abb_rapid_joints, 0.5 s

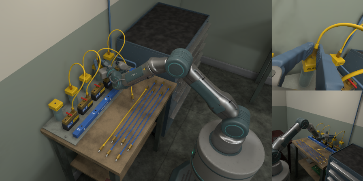R joints -3 47 88 -141 52 -28, 871 -88 166, 89 -46 1, -46 -89 2, 12. Torso joints 27. Base. Camera 175 866 1051, 30 -65 -70, -90 -44 3
MoveAbsJ [-2.5,46.9,87.6,-140.7,52.4,-27.9], vmax, fine, tool0;
g_MoveTo 12.4;
Set_torso [27.0];
Set_base [0.0,0.0,0.0];

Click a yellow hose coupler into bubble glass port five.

MoveAbsJ [-2.4,47.9,87.3,-140.2,51.6,-28.2], vmax, fine, tool0;
g_MoveTo 6.8;
Set_base [0.0,0.1,0.0];
